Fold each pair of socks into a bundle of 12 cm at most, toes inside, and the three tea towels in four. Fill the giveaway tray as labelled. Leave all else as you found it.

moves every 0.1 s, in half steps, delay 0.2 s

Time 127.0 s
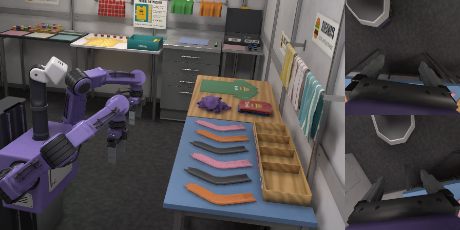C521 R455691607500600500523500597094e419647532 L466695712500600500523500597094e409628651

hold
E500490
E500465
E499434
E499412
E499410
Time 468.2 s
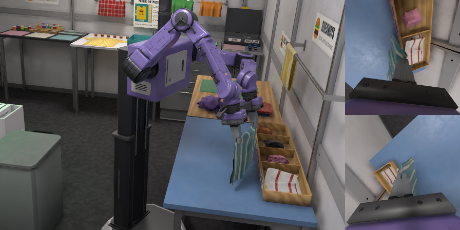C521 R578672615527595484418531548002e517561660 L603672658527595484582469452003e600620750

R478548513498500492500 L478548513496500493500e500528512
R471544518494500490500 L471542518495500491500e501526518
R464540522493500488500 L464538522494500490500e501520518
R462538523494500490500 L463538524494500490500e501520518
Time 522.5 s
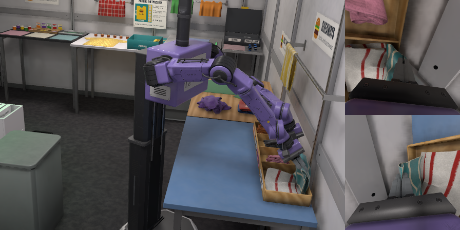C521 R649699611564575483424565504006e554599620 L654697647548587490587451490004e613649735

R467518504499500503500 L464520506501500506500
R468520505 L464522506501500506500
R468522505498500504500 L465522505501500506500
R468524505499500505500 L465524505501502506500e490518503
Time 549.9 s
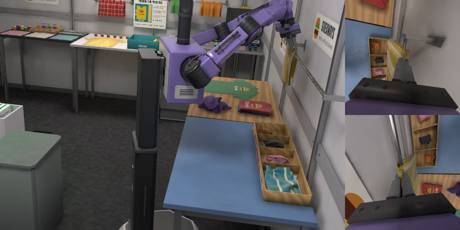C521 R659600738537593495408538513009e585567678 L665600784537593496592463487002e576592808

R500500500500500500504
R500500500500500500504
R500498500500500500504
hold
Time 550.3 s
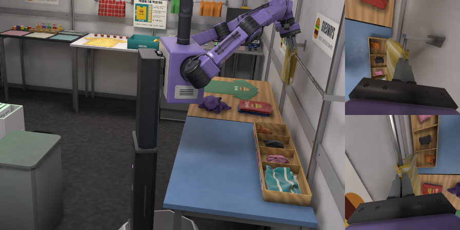C521 R659600738537593495408538513005e585567678 L665600784537593496592463487002e576592808

R500500500
R500502500500500500504
hold
R500498500 L500498500
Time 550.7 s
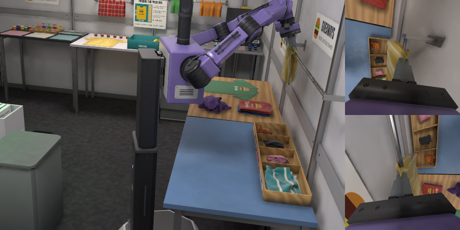C521 R659600738537593495408538513003e585567678 L665600784537593496592463487002e576592808

R498492500 L498492500
R494486499 L496484499498502500500e503498494
R492476501 L492474499
R488468500 L490468500
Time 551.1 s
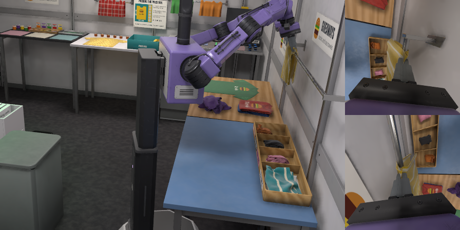C521 R659599738537593495408538513003e585567678 L665599784537593496592463487002e576592807

R486464502498500498500 L488464502498500498500
R486464500499500496500 L485464504499500496500
R486466500499500494500 L485466504499500494500
R484466499499500494500 L485466504499500494500
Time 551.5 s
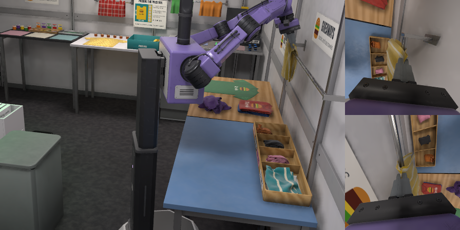C521 R657594738538592494408538513003e584566679 L663594784537593494592462487002e576590806

R482466501499500494500 L483468503499500494500
R480468501499500494500 L481468505499500494500
R480470501499500494500 L479470505499500494500
R478472500499500494500e487486490 L479472507499500494500e489500518
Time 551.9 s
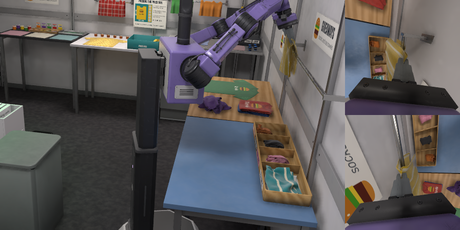C521 R654587738542591494410542512003e580562679 L660588785541591494590458487002e573588810

R480474501499500494500 L479476507499500494500
R482480501 L481480505
R486484500 L485486504
R488490500498500498500 L491490503500500498500
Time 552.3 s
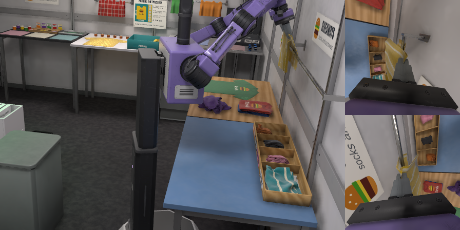C521 R650583738545589493412546512003e578560677 L657583786545589493588454487002e571587813

L496494501
hold
hold
hold
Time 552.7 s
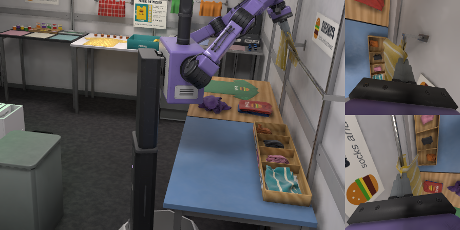C521 R648581738546588493412547512003e577559677 L655581786546588493588453487002e570587814

hold
B495500500
B482500500
B466500500
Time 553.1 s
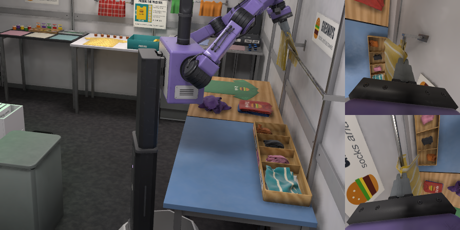C521 R648581738546588493412547512003e577559677 L655581786546588493588453487002e570587814

B454500500
B450500500
B455500500
B467500500
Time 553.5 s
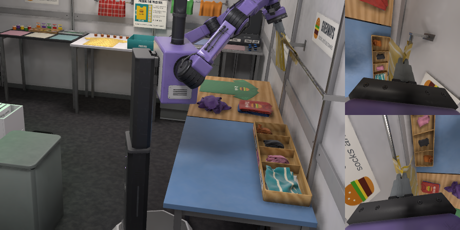C521 R635582736546589493412546512003e559559674 L642582784546589493588454487002e553587811

B484500500
hold
hold
hold
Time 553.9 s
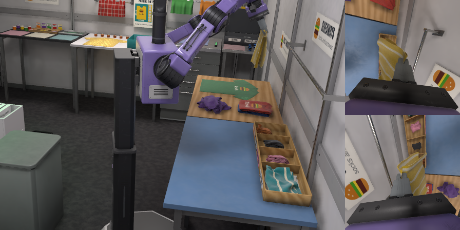C521 R620580733547588493413548512003e550559672 L626580781547588493587453487002e544587809

hold
hold
hold
hold
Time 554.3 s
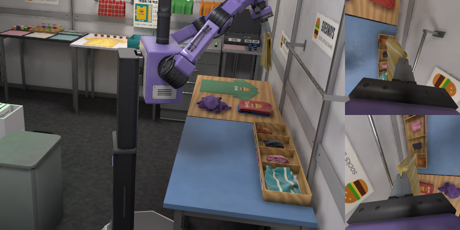C521 R623582734546589493412546512003e551559673 L630582782546589493588454487002e544587809

hold
L506504501
hold
hold
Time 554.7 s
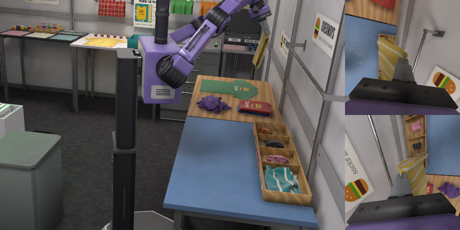C521 R623581734546588493412547512003e551559673 L630581782546589493588454488002e544587809

hold
hold
hold
hold
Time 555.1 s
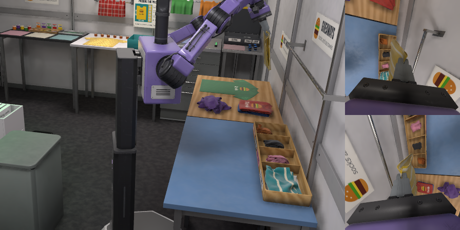C521 R622581734546588493413547512003e551559673 L629581782546588493587453487002e544587809

hold
hold
hold
hold
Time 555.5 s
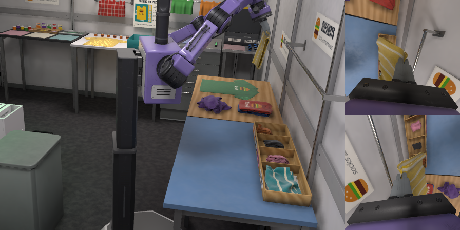C521 R622581734546588493412547512003e551559673 L629581782546589493588453487002e544587809

hold
hold
hold
hold
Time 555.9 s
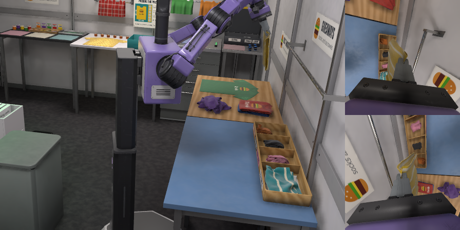C521 R622581734546588493412547512003e551559673 L629581782546588493588453487002e544587809

hold
hold
hold
hold
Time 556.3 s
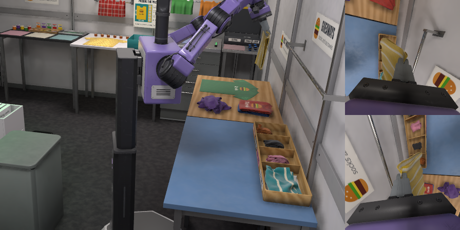C521 R622581734546588493412547512003e551559673 L629581782546588493588453487002e544587809

hold
hold
hold
hold
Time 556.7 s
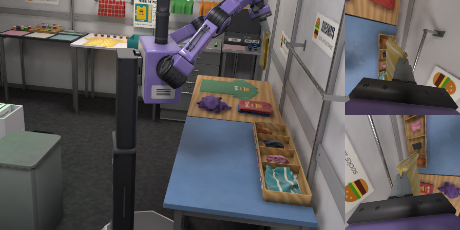C521 R622581734546588493412547512003e551559673 L629581782546588493588453487002e544587809

hold
hold
hold
hold
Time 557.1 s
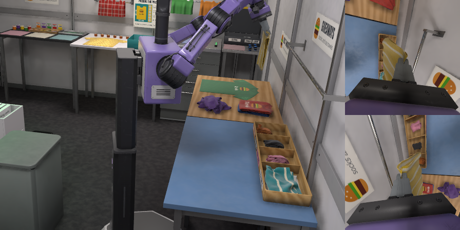C521 R622581734546588493412547512003e551559673 L629581782546588493588453487002e544587809

hold
hold
hold
hold
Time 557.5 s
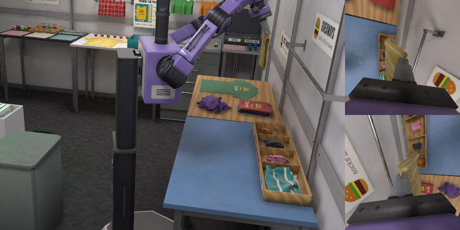C521 R622581734546588493412547512003e551559673 L629581782546588493588453487002e544587809

hold
hold
hold
hold
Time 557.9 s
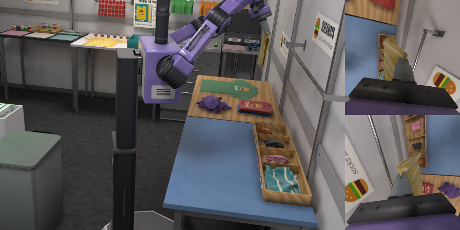C521 R622581734546588493412547512003e551559673 L629581782546588493588453487002e544587809

hold
hold
R497514493 L497514495
R494530489500500502500 L496530489500500502500
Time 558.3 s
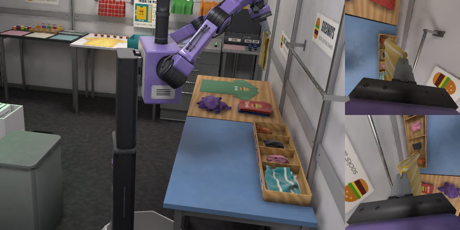C521 R622581734546588493412547512003e551559673 L629581782546588493588453487002e544587809

R491552480 L493552483
R490566472501500504500 L490566474501500504500
R489576468 L489574470e498542526
R487576466501500504500 L487578468501500504500e501544520
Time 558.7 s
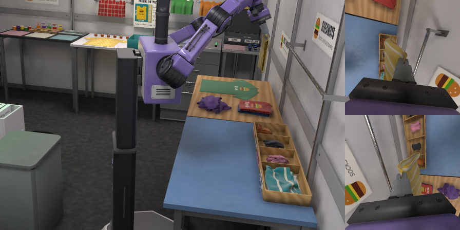C521 R621586732546589493412547512003e551557669 L628586780546589493588454488002e544589812

R486576463501500504500 L487578466499500504500e501544518
R486576461501500504500 L487576466499500504500e499540516
R486574461501500504500e510504449 L486574463499500504500e500536512
R486574459501500504500e512508451 L486574461501500504500e503534509
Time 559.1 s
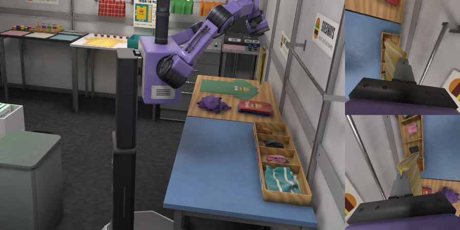C521 R619601726544590494411544512003e552556656 L626601774544590494589456487002e544598817

R486574459501502504500e510510453 L486574459501500504500
R487572457501502504500 L488574460501500504500
R487570455499500506500 L487572457499500504500
R485568453499500506500 L487570455501500504500
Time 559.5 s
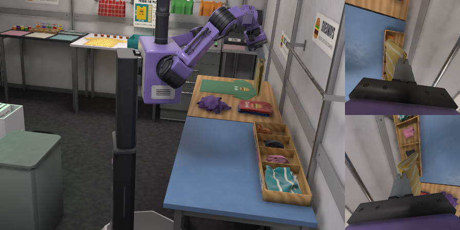C521 R617614719542591494410542513003e553557648 L624615767542591495590458487002e544604818

R486566449501500506500 L486566449501502506500e512526488
R485564445501500506500 L487564445501502506500e517526480
R487562441501500506500 L487562441499500506500e518528479
R485562439 L487560441501500504500
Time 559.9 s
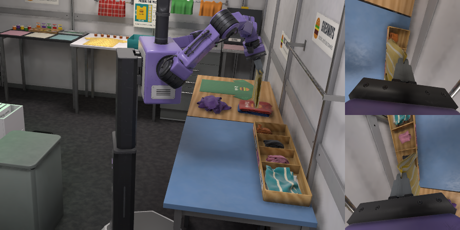C521 R615625711539592494409540513003e554558642 L622626760539592495591460487002e545607817

R485560439501500504500e503524446 L485558439501500504500
R485556439501500506500 L485556441501500506500
R486556437 L485556439
R487558439499500506500 L487558439499500506500
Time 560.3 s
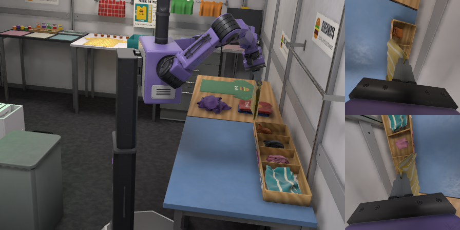C521 R612638699536593496408536513003e555563630 L619638748536593495592464487002e549612811

R487560439499500506500 L487560441e518524466
R489562444499500506500 L488562445501500506500e518528462
R488566447499500506500 L488564449e516532464
R490568452501502506500 L490568452501500506500
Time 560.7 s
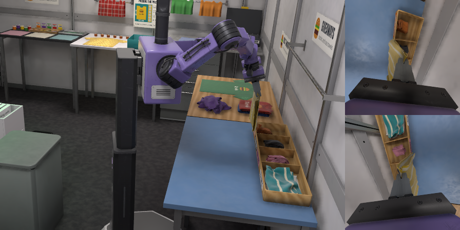C521 R610648688533594496407533513003e554567621 L617649737533594495593467487002e552616806

R489574456501502506500e509536467 L489572458
R490574464501500506500 L490574464501500506500
R490572472499500506500 L492570474501500506500
R493564479499500506500 L495564481e503532480
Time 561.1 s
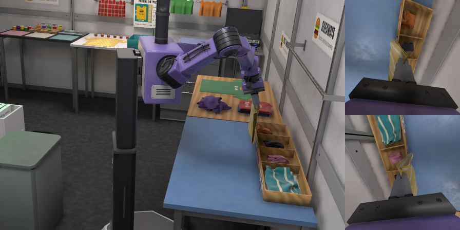C521 R609661680529596496405529514003e556573615 L615661729530595496594470486002e554622800

R496550485 L496552487499500504500e500528488
R495536491 L497538491e500524490
R497520495502500502500 L497520495
hold
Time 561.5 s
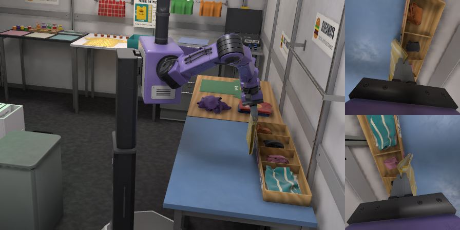C521 R608671676526596496405527514003e558576615 L615671725527596496595473486002e555626798

hold
hold
hold
hold
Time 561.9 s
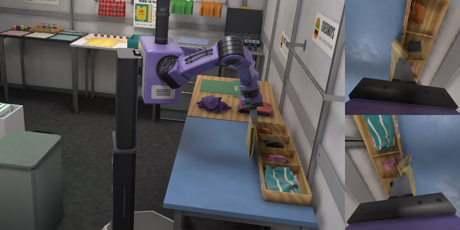C521 R607674676525597497404526514003e559577614 L614674724526596496595473486002e555627797

hold
hold
hold
hold
hold
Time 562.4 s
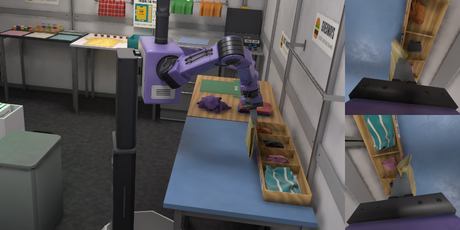C521 R607674676525597497404526514003e559577614 L614674724526596496595473487002e555627797

R502510500 L502510502
R502522502498500498500 L499522504
R493536503499500496500 L493536505500500498500
R483542505497500491500e515510510 L483544505501500494500
R469538505498500489500e511508508 L469542505499500492500
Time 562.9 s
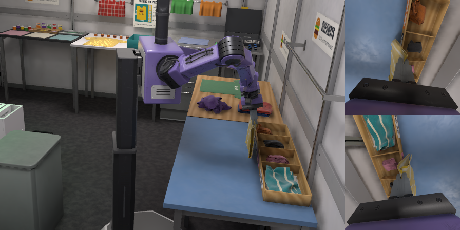C521 R607675676526597496404526514003e560578615 L614675725526596496595474487002e555628797

R458534507498500488500 L458536507500500490500
R452532507498500488500 L452532509498500488500e476528537
R452536507498500488500 L454534509498500488500
R456538507498500488500 L456538507498500488500
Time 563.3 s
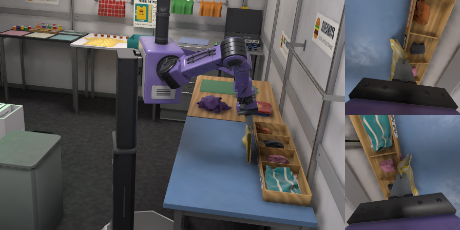C521 R602683677532595495406533513003e562579618 L609683726531595496594468487002e551633803

R459540506498500486500 L460540508498500486500
R461542504498500486500 L461542506498500486500
R459542506498500486500 L461542506498500486500e474530524
R461542506496500485500 L461542506498500486500e472534522
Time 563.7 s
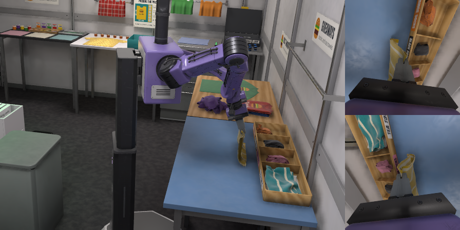C521 R594690678540591494410541513003e566581623 L601690727540592495591460487002e547637808

R461542506496500485500 L460542508498500486500
R463542506496500485500 L460542508498500486500
R461542506498500486500e534552540 L460544508498500486500
R461542506498500486500 L461542506498500486500
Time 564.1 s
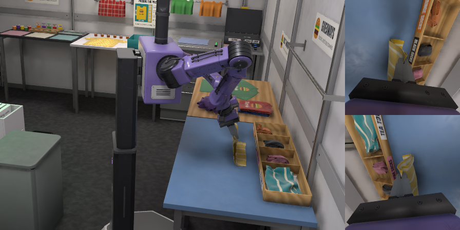C521 R588697679547588492413548512003e571585629 L595697728547588494587453488002e543642811

R461542506498500486500 L461542506498500486500
R461542506498500486500 L461540506498500486500
R461540506498500486500 L460542508498500486500e470530513
R459540506498500486500 L458540507498500486500e468532513
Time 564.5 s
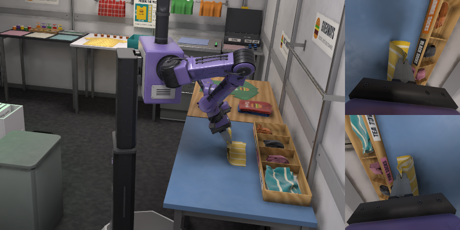C521 R581704680555583492418556512003e577595637 L588704729554584493583445488002e539646813

R459540506498500486500 L458542507498500486500e468530511
R457540505496500487500 L458540507498500486500e470526509
R459540506496500487500 L458540507498500486500e470526509
R457538505498500488500 L456538507498500486500
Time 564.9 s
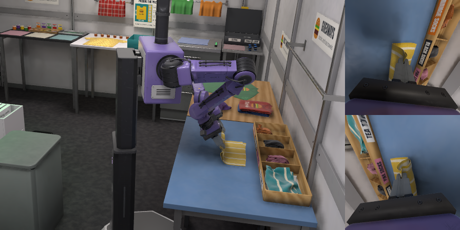C521 R574712681562578491423563511003e580607647 L581712730561578492578438489002e533651815

R457538505498500486500 L456536507498500488500
R459534506498500488500 L459532506498500488500
R463530506498500489500e487568528 L463530504498500489500e511494496
R471522503499500492500 L471524505499500492500e536476488
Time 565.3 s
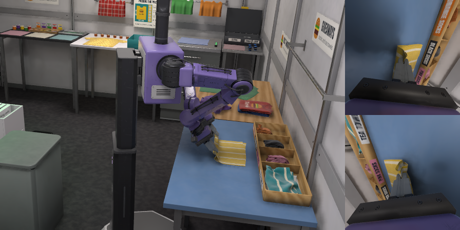C521 R566720682569572490429570510003e580624658 L572719731568572491572431490002e527657817

R479516503 L481516505499500494500e545468483
R490510500 L491510503500500498500e528480488
Le513492494
hold
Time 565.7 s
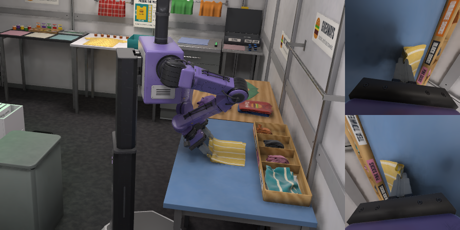C521 R561724683572568489432573510003e578632661 L567723732572568490568427490002e533653814

hold
hold
hold
hold
